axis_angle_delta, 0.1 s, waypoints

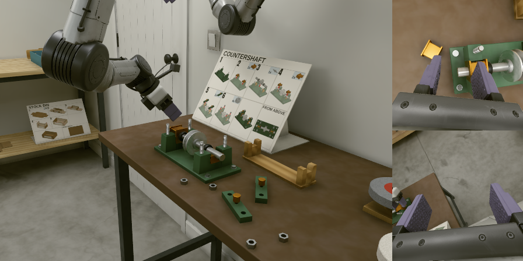R 593 -162 454, 25 72 -64, 94 -34 -1, 94. L 242 41 115, -16 -62 -77, -97 25 0, 50. Base. Camera -651 594 437, 76 -55 -34, -58 -81 2

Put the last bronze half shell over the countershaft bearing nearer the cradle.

right position: 0.0 0.0 0.0
left position: 2.9 -1.3 -1.2; rotation: 0.01 0.00 -1.00 9.5
base: -0.1 0.0 0.0
